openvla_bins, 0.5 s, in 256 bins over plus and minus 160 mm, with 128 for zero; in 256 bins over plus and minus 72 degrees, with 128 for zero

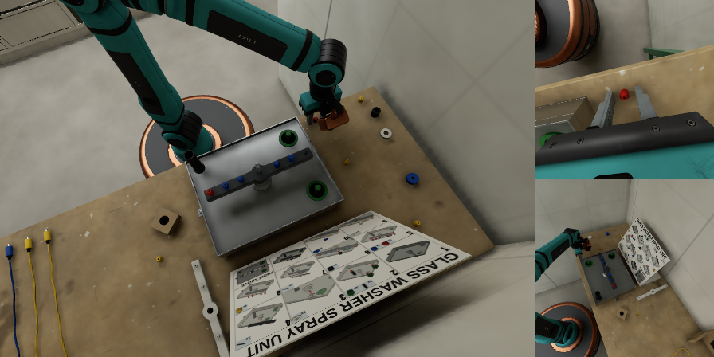R 155 -193 812, 5 36 93, 92 -39 9, 36. Camera 712, -6 -36 -93

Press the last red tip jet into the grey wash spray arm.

128 128 126 128 127 127 0
